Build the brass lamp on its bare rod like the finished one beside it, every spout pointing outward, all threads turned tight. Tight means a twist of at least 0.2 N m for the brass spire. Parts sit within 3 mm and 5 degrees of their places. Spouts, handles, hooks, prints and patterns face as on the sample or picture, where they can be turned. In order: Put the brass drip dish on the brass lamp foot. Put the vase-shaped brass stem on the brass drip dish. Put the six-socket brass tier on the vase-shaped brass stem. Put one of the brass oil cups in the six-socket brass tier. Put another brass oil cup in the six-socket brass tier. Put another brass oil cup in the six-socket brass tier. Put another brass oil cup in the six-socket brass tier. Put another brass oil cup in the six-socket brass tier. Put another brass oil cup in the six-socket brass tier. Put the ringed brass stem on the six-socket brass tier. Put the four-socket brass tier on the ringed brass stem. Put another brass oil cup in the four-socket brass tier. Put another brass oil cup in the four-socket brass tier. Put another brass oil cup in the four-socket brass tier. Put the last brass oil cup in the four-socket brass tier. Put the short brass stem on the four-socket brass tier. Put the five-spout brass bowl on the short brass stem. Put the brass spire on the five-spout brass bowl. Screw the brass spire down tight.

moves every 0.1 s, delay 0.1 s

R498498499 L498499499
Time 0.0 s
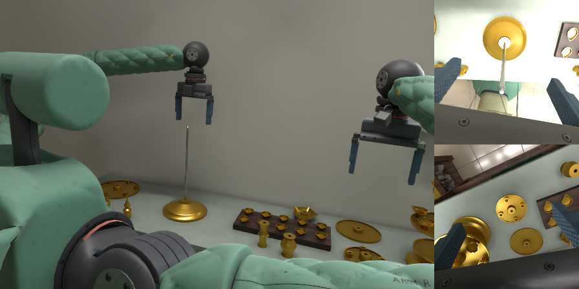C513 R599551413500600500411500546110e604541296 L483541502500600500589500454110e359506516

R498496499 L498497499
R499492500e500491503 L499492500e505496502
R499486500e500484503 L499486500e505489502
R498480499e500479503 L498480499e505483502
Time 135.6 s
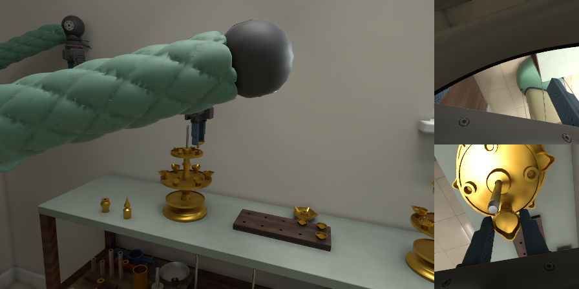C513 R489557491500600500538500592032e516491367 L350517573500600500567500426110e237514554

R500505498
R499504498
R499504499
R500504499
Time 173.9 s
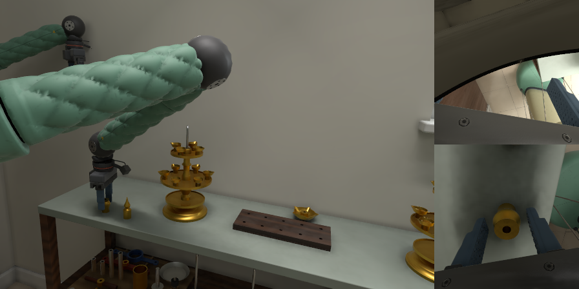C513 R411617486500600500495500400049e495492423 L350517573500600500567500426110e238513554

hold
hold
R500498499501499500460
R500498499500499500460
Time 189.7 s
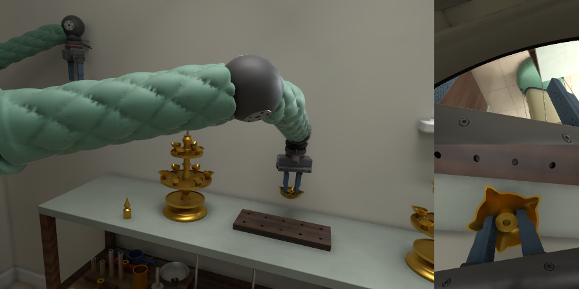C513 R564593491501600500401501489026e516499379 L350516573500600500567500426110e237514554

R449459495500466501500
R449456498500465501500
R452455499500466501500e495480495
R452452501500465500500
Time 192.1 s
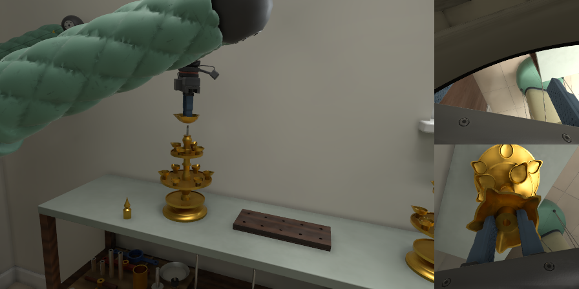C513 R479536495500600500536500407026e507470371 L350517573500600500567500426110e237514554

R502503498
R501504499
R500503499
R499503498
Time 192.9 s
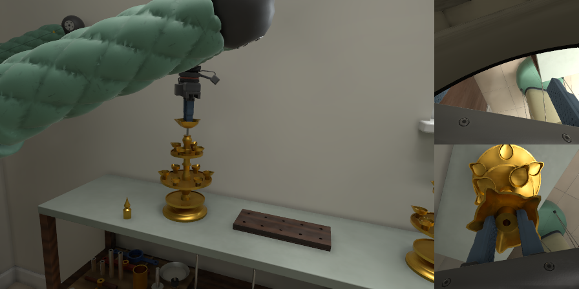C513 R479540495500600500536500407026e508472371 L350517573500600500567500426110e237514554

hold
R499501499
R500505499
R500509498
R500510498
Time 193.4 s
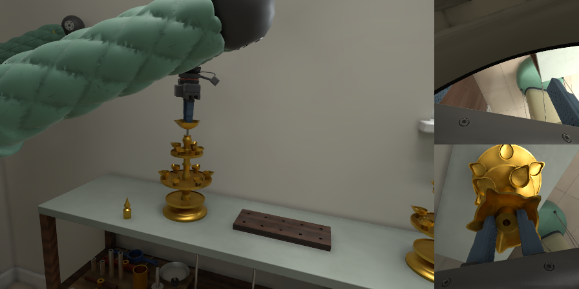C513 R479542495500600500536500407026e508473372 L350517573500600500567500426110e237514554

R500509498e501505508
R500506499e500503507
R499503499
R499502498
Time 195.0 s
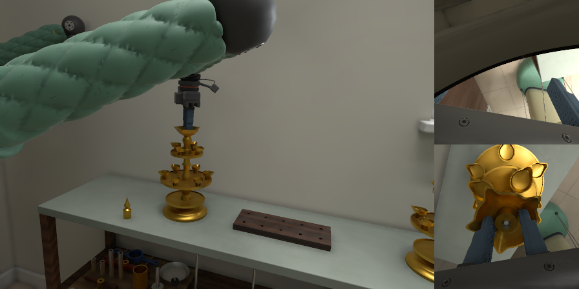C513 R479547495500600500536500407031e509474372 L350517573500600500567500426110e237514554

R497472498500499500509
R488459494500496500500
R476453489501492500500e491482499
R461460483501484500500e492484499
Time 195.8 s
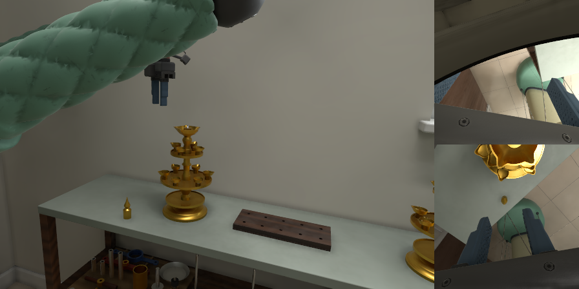C513 R452528485500600501572500431040e505466370 L350516573500600500567500426110e237514554

R470552486500470501500e511529519
R478560489500470501500e512534521
R481560491500471500500
R482562492500471500500
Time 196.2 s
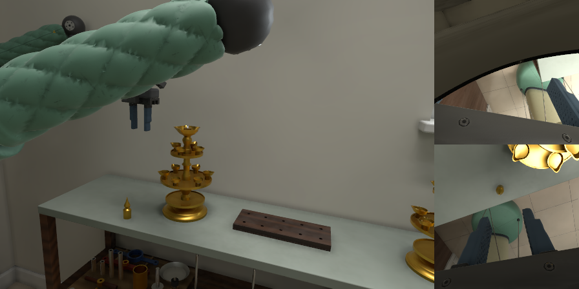C513 R441553481500600500595500468040e510478376 L351517573500600500567500426110e238513554

R483562492500471500500e509539524
R485564492500472500500e507538524
R486560493500475500500e506537523
R489558494500482500500e504535522
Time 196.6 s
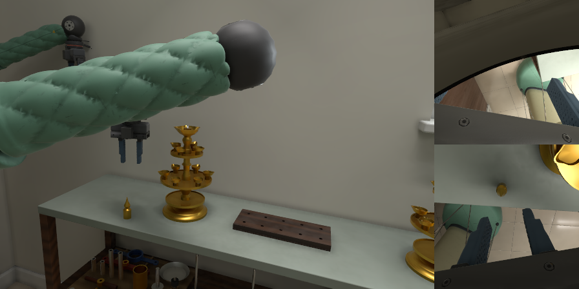C513 R434580479500600500600500509040e513493385 L350516573500600500567500426110e237513554

R492551496500489500500
R496536497501495500500
R499523498
R500509498
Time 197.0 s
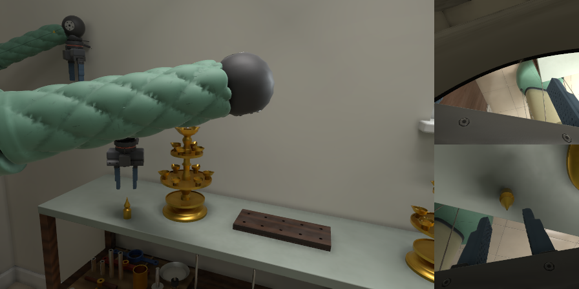C513 R432597478500600500598500519040e514503390 L350517573500600500567500426110e237514554

R500501498
hold
R500499499
hold
hold
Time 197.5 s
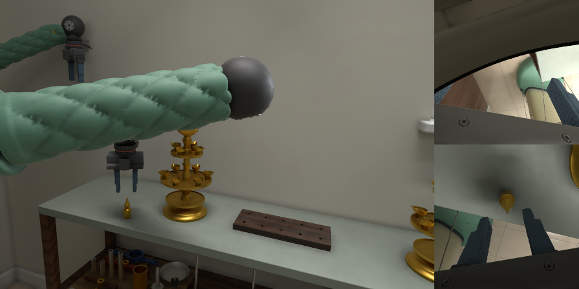C513 R432598478500600501598500519040e514503390 L350517573500600500567500426110e237514554

hold
R501499499
hold
R500499499
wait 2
R500506498
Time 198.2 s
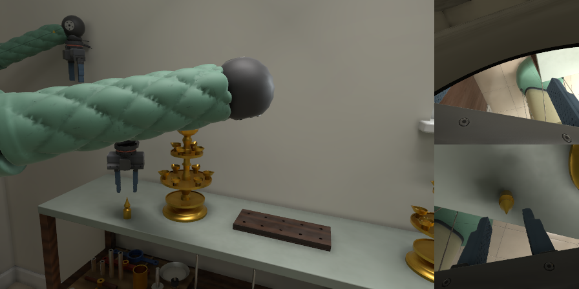C513 R433598478500600500598500519040e514503390 L350517573500600500567500426110e237514554

R500514498
R500522498e499514510
R500526499
R499528499
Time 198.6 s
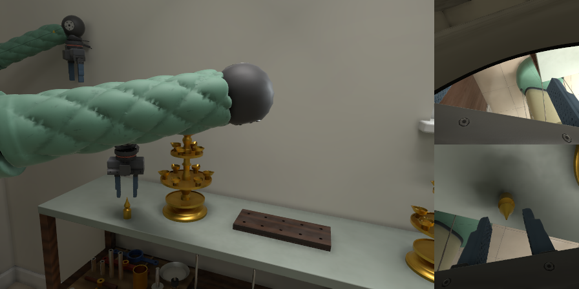C513 R433605478500600500598500519040e515508392 L350516573500600500567500426110e237513554

R500528498
R500522499500500500500
R500516499
R500509499
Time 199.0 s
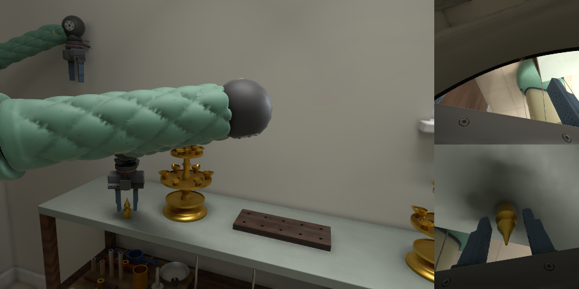C513 R433616478500600500598500519040e515515394 L350517573500600500567500426110e237513554

R500505498
hold
hold
R500498499500500500460
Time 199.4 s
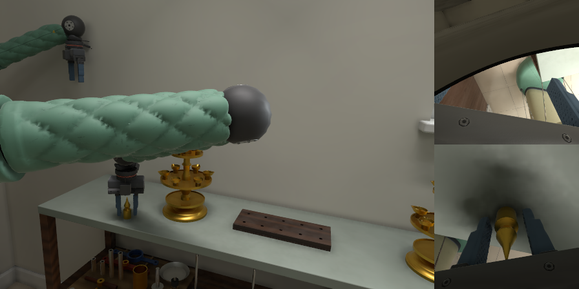C513 R433618478500600500598500519040e515516394 L350517573500600500567500426110e237513554

hold
hold
hold
hold
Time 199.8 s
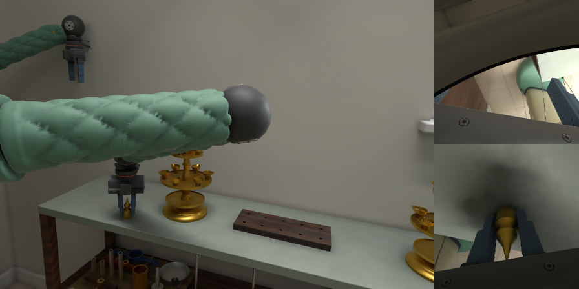C513 R433618478500600500598500519026e515516394 L350517573500600500567500426110e237513554

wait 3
R499495499e498497504
R499490499
R500479499
R501467499
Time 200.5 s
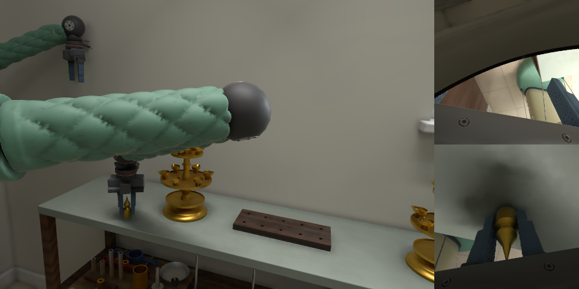C513 R432616478500600500598500519026e515513394 L350517573500600500567500426110e237513554

R505453502e500475490
R509443505e498470489
R511437507500499500500e497469488
R512436508500497500500e497471488
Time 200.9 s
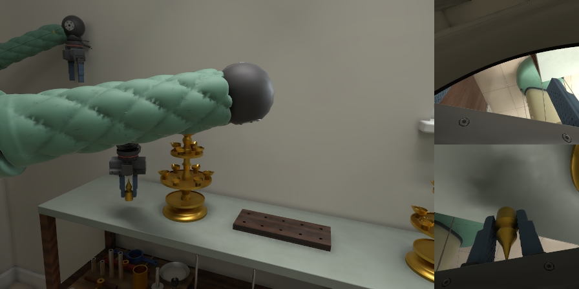C513 R435596479500600500598500519026e514500388 L350516573500600500567500426110e237514554

R514438508500495500500e497474488
R516438509500493500500e496476489
R518440509500492500500e496479490
R520439509500491500500e496481491
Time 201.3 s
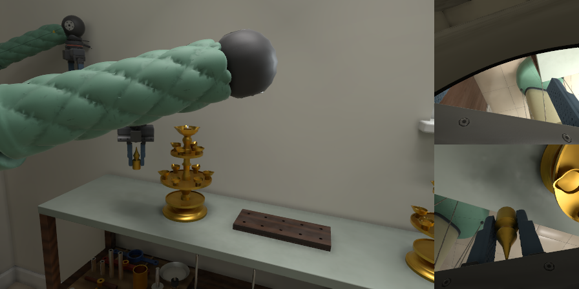C513 R441570483500600500596500527026e513489381 L350517573500600500567500426110e237514554

R523441510500492500500e496483493
R526444510500492500500e496486494
R532448511500492500500e497490495
R538451512500492500500e498493496
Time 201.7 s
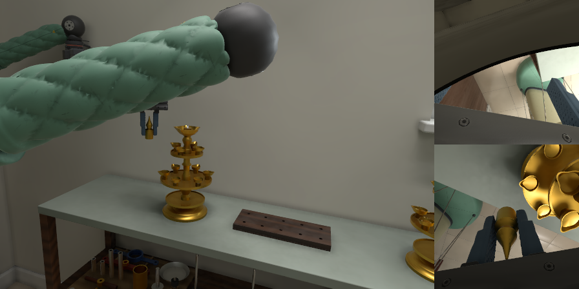C513 R452545488500600500592500539026e511482376 L350517573500600500567500426110e237514554

R547460512500492500500e500498497
R551472512500492499500e502503498
R546491510501494499500e503509502
R536508507501497499500e504513504
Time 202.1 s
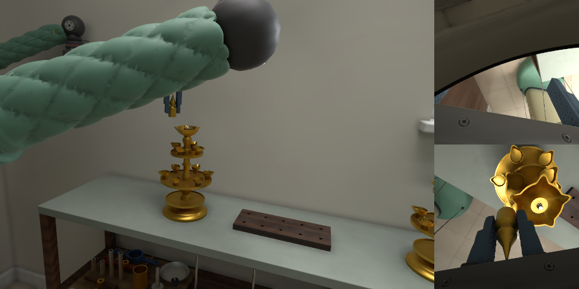C513 R472531493500600500587500549026e512481373 L350516573500600500567500426110e237514554

R521517503
R506515500500499500500
R499508499
hold
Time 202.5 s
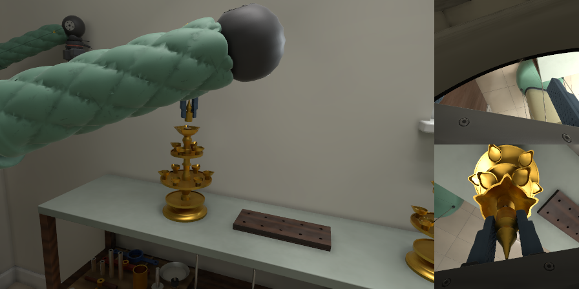C513 R479537495500600500586500551026e513485372 L350517573500600500567500426110e237514554

hold
hold
hold
R501501498
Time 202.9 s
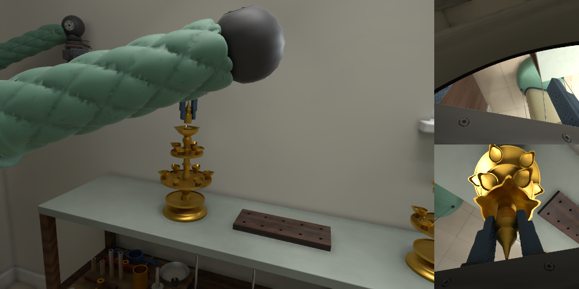C513 R479538495500600500586500551026e513485372 L350516573500600500567500426110e237514554

R500503498
R500504498
R500504498
R500504498
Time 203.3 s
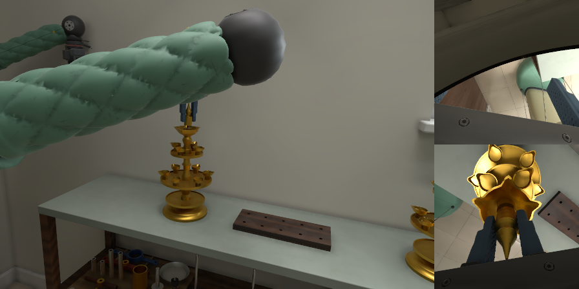C513 R479540495500600500586500551026e514487372 L350517573500600500567500426110e237514554

R500503499
R500498498
hold
hold
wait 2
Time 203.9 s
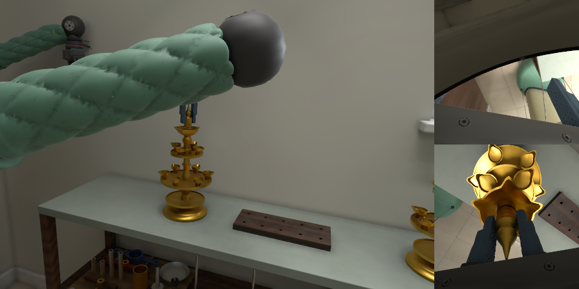C513 R479541495500600500586500551026e514487372 L350517573500600500567500426110e237514554

hold
R500498498500502500500
R500498498500515500500
R500498498500529500500
R500498498500541500500e495490506
R500498498500550500500
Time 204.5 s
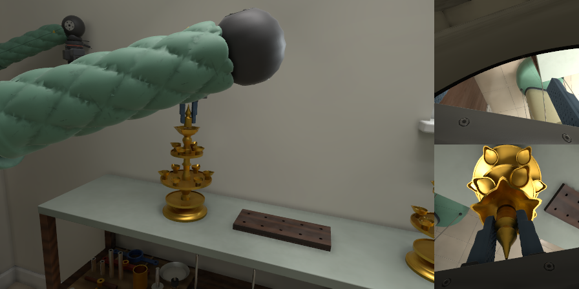C513 R479541495500600500597500525026e513484372 L350517573500600500567500426110e237514554

R500498498500555500500
R500498498500555500500e493486506
R500498498500554500500
R500498498500554500500e492485507
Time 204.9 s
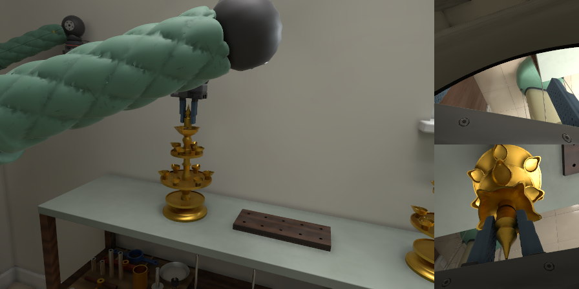C513 R479541495500600500585500448026e510477372 L350516573500600500567500426110e237514554

R500498498500554500500
R500498498500555500500e491484507
R500498498500554500500
R500498498500555500500e489483508
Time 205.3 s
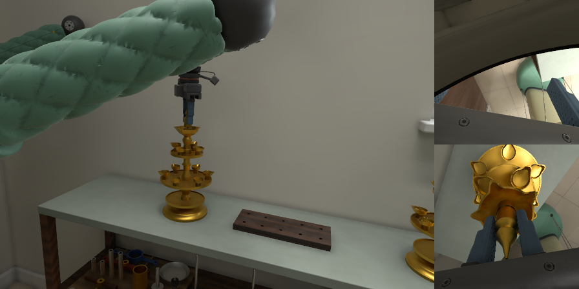C513 R479541495500600500522500403026e507470371 L350517573500600500567500426110e237514554

R500498499500555500500
R500498499500554500500e488482508
R500498498500546500500
R500498498500537500500
